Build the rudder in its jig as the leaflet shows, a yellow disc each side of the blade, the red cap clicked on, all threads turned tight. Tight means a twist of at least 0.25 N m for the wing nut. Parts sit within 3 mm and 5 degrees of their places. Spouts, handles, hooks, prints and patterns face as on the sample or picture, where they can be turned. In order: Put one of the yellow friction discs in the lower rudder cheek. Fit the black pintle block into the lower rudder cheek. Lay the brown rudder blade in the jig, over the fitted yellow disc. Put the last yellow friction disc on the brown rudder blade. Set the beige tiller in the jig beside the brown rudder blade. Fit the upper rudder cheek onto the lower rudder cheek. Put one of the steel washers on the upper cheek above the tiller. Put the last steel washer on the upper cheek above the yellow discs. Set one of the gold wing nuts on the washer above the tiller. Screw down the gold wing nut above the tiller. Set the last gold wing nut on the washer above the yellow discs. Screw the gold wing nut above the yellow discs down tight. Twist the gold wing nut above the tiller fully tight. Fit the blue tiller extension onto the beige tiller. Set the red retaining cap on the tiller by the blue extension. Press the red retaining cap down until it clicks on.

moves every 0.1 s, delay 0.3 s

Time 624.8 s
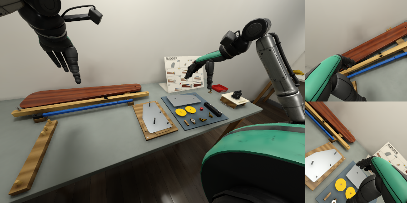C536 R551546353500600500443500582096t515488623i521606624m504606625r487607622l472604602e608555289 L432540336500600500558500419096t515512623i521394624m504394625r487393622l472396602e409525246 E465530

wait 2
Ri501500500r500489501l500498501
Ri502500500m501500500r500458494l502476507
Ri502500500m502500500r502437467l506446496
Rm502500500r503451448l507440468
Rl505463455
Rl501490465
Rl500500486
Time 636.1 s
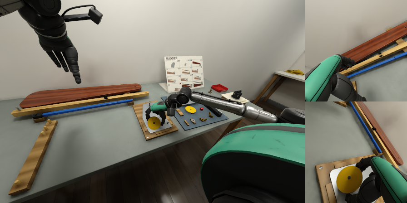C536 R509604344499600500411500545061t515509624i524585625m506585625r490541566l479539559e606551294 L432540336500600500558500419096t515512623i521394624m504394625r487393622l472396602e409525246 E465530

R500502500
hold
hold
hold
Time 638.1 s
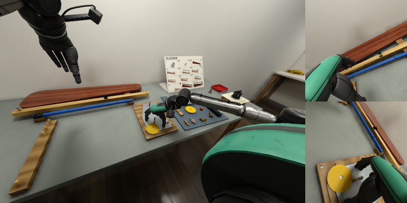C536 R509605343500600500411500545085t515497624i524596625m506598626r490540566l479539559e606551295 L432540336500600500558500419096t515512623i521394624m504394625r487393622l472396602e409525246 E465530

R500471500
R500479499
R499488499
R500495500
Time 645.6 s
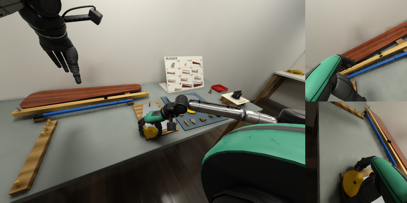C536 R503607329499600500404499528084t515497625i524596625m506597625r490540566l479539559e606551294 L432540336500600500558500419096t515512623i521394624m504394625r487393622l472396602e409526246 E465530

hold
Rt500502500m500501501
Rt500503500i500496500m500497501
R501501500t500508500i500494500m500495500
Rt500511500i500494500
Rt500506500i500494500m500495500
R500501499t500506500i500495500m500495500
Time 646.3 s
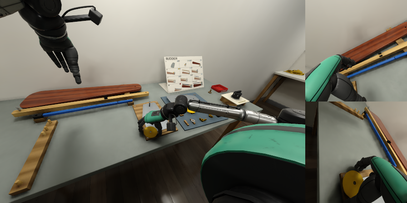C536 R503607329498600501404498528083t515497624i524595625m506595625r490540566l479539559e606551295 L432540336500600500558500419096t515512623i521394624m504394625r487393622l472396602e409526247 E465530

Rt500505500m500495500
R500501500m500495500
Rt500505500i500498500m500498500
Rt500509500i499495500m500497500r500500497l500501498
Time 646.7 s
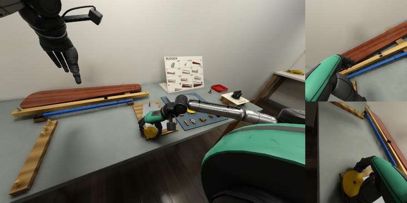C536 R503607329499600500404498528071t515503624i524587625m506591625r490540566l479539559e606551295 L432540336500600500558500419096t515512623i521394624m504394625r487393622l472396602e409526247 E465530

Rl501500497
Rt500510500i500496500m500496500r500500497l501500497
Rt500508500r500500497l501500498
R500500500t500506500i500498500m500497500r500500497l500501498
Rt500505500m500498500r500501498
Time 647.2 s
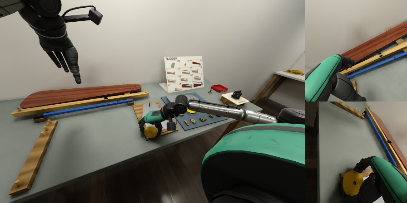C536 R503607329499600500404499528064t515506624i523583625m506588625r490540564l479539557e606551295 L432540336500600500558500419096t515512623i521394624m504394625r487393622l472396602e409526247 E465530

R500498499t500504500m500499500l500501500
R500496499t500503500i500498500r500500501l500500501
R500493499i500499500r500500502l500500502
R500489500t500502500
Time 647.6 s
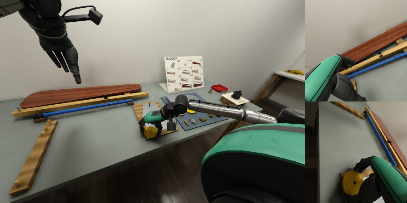C536 R503607329499600500404499528063t515507624i524583625m507587625r490540561l479540555e606551295 L432540336500600500558500419096t515512623i521394624m504394625r487393622l472396602e409526247 E465530

R500484500r500500502l500500502
R500480501m500501500
R501479505500501500500t500501500
R503481509500502500500r500500501
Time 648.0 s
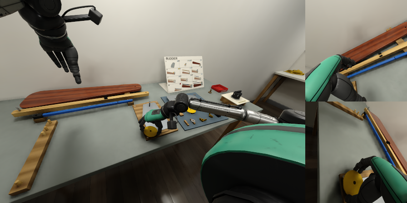C536 R503605328499600500404499528063t515507624i524584625m507586625r490541562l479540556e606552294 L432540336500600500558500419096t515512623i521394624m504394625r487393622l472396602e409525246 E465530

R506487515500504500500l500499501
R507493520500505500500
R508497520500505500500
R507499519500504500500
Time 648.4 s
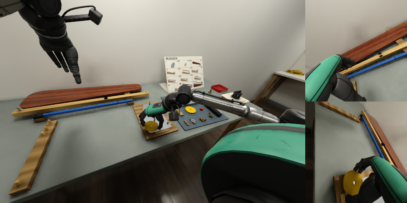C536 R503597330499600500404498529063t515507624i524584625m507587625r490541564l478540558e606552294 L432540336500600500558500419096t515512623i521394624m504394625r487393622l472396602e409525247 E465530

R506501515500503500500
R504501511
R503501507r500500501
R501501504
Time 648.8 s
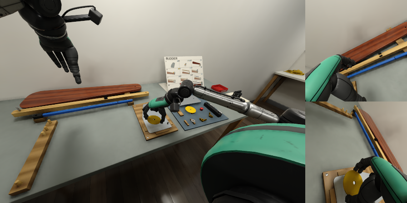C536 R507594339498600500407498536064t515507624i524584625m507587625r491541564l478539558e606552294 L432540336500600500558500419096t515512623i521394624m504394625r487393622l472396602e409525246 E465530

hold
hold
hold
hold
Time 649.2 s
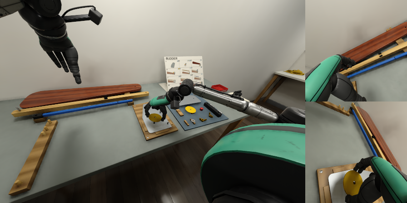C536 R508595343498600500407498537064t515507624i524584625m507587625r491541565l478539559e605551295 L432540336500600500558500419096t515512623i521394624m504394625r487393622l472396602e409526246 E465530

R501500500
hold
R500501501
R499502501
R499502501
R500501501
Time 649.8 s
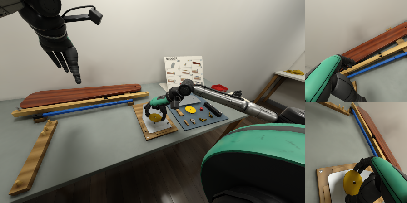C536 R508595343498600500407498537064t515507624i524584625m507587625r491541565l478539559e605551295 L432540336500600500558500419096t515512623i521394624m504394625r487393622l472396602e409526246 E465530

R500501501
R500502501
R500502501501500500500
R500502500502500500500
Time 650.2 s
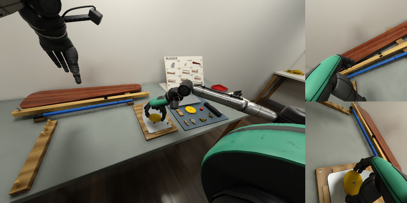C536 R508596343499600500407498537064t515507624i524584625m507587625r491541565l478539559e605551295 L432540336500600500558500419096t515512623i521394624m504394625r487393622l472396602e409525246 E465530

R500502499503500500500
R500502498504500500500
R500502499504500499500
R500501499
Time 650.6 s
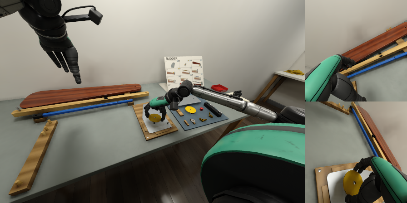C536 R508596344498600501407498537064t515507624i524584625m507587625r491541565l478539559e605551295 L432540336500600500558500419096t515512623i521394624m504394625r487393622l472396602e409526246 E465530

R499501499501500500500
hold
hold
hold
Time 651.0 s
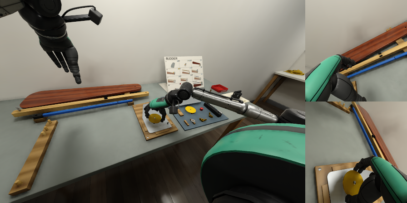C536 R508597344499600507407497537064t515507624i524584625m507587625r491541565l478539559e606552294 L432540336500600500558500419096t515512623i521394624m504394625r487393622l472396602e409526246 E465530

hold
R500501500501500500500
R500503500
R501504499
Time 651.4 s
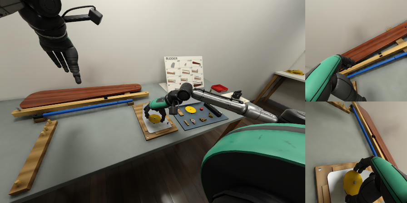C536 R508598343499600507407496537064t515507624i524584625m507587625r491541565l478539559e606552294 L432540336500600500558500419096t515512623i521394624m504394625r487393622l472396602e409526246 E465530

R501505499501500500500e501497499
R500506499e501495500
R500506500501500499500e500498501
R500507500
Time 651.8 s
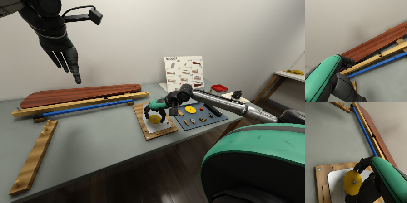C536 R508599343499600508407496537064t515507624i524584625m507587625r491541565l478539559e606553294 L432540336500600500558500419096t515512623i521394624m504394625r487393622l472396602e409526246 E465530

R500507500
R500508500
R500508499
R500506499
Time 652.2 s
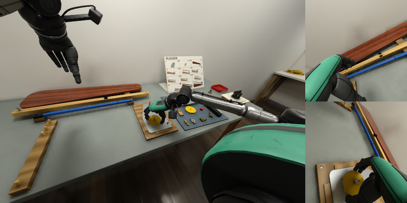C536 R508602343500600509407496537064t515507624i524584625m507587625r491541565l478539559e606552294 L432540336500600500558500419096t515512623i521394624m504394625r487393622l472396602e409525246 E465530

R500504500
R500503500
hold
hold
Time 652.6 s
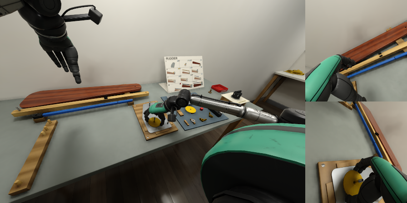C536 R508605343500600509407496537064t515507624i524584625m507587625r491541565l478539559e606551294 L432540336500600500558500419096t515512623i521394624m504394625r487393622l472396602e409525246 E465530

Rt501501500i500499500
Rt501500500i500499500
Rt500499500i500501500m500501500
Rt500498500i500502500m500502500
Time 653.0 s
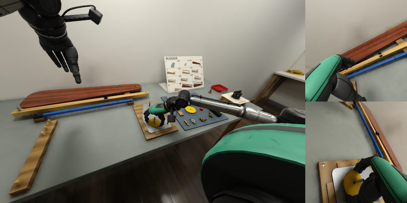C536 R508605343500600509407497537064t514507624i524584625m507587625r491541565l478539559e606551294 L432540336500600500558500419096t515512623i521394624m504394625r487393622l472396602e409525247 E465530

Rt500497500i500503500m500503500
Rt500496500i500503500m500504500
Rt500490500i500510500m500508500
Rt501489500l500500501
Rt501490500i500507500m500504500
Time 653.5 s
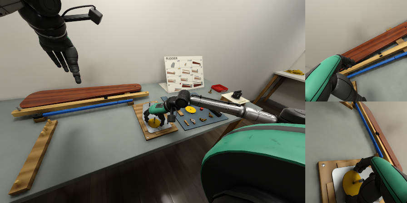C536 R508605343500600509407497537066t514506624i524586625m507589625r491541565l478539559e606551294 L432540336500600500558500419096t515512623i521394624m504394625r487393622l472396602e409525247 E465530

Rt501494500r500500501
Rt501498500l501500500
Rt501500500
Rt500502500
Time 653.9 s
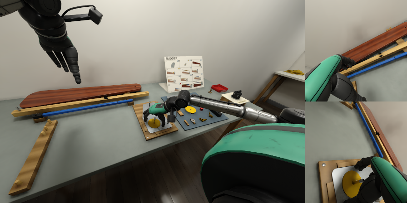C536 R508606343500600509407497537085t515496624i524595625m507596625r491541565l478539559e606551294 L432540336500600500558500419096t515512623i521394624m504394625r487393622l472396602e409525246 E465530

Rt500503500
R500498500
R500496500t500503501
R500491500
R500483500t500502500
R500475499
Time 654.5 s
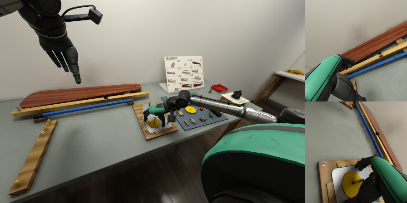C536 R508605343500600509407496537086t515495624i524597625m507596625r491541566l479539559e606551294 L432540336500600500558500419096t515512623i521394624m504394625r487393622l472396602e409525246 E465530

R500469499
R500471500
R500479500
R500488500
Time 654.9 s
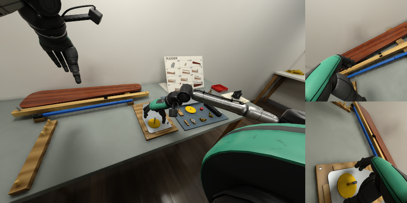C536 R508597343500600509407496537084t515498624i524597625m507596625r491541566l479539559e606552294 L432540336500600500558500419096t515512623i521394624m504394625r487393622l472396602e409525246 E465530

hold
R500499500
hold
hold
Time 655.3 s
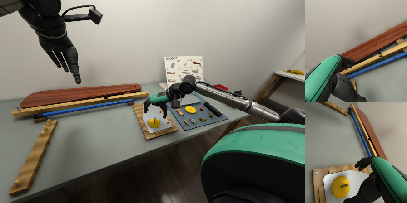C536 R508589343500600509407496537084t515497624i524597625m507596625r491541566l479539559e606552294 L432540336500600500558500419096t515512623i521394624m504394625r487393622l472396602e409525246 E465530

R505500502500503500500t500507500i500494500m500494500
R513499505500508500500t500512500i500489500m500489500
R522499508499515501500t500513500i500488500m500488500
R531499511499521500500t500512500i500488500m500488500
R538498514499526500500t500511500i500488500m500488500e506518478
